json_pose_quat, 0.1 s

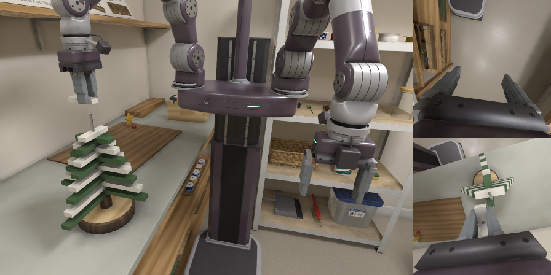R 406 -367 369, 0 0 -100, 100 -5 0, 23. L 499 246 239, 0 0 -100, 0 100 0, 94. Base. Camera 957 77 531, -90 -19 -39, -21 98 2
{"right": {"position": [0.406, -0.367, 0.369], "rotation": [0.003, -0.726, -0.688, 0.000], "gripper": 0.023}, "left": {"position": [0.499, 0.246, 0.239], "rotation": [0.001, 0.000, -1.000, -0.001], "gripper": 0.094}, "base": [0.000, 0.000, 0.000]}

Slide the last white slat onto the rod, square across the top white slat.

{"right": {"position": [0.412, -0.361, 0.370], "rotation": [0.001, -0.723, -0.691, -0.003], "gripper": 0.000}, "left": {"rotation": [0.000, 0.000, -1.000, -0.001]}}
